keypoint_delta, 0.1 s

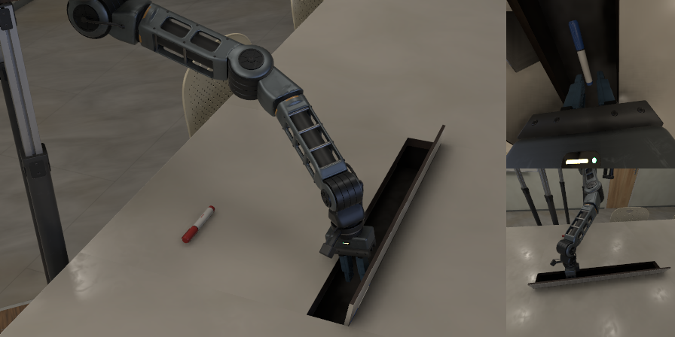R 177 1230 1437, 16 99 -5, -90 16 41, 25. Camera 1941, -2 55 84, 100 4 0

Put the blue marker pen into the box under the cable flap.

R495465503500500499500500499
